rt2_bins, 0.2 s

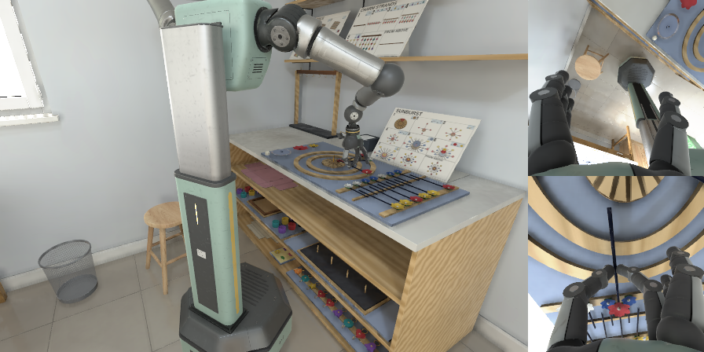R 433 -389 866, 9 -4 -99, 87 -49 10, 0, tips 0 -11 145, 23 78 145, 0 7 147, -23 78 145. L 412 329 1315, 0 0 -100, 0 -100 0, 126, tips 0 76 145, 23 -74 147, 0 -74 147, -23 -74 147. Base. Camera -792 -691 1308, 78 50 -38, 53 -85 -2

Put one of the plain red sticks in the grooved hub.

0 153 141 124 128 128 128 255 128 128 128 128 128 128 128 128 128 128 128 128 128 128 128 128 128 128 0 128 128 128 128 128 128 128 128 128 128 128 128 128 128 128
